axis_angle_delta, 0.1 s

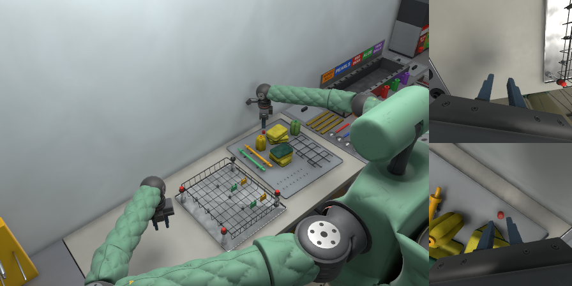R 957 -408 868, 0 0 -100, 71 -70 0, 26. L 651 414 998, 1 0 -100, -41 -91 -1, 30. Base. Camera -216 740 2171, 62 -43 -66, -61 -79 -6

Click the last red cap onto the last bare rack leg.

right position: 0.0 0.0 -1.4; gripper: 3.4
left position: 0.0 0.0 0.0
base: 0.0 0.0 0.0
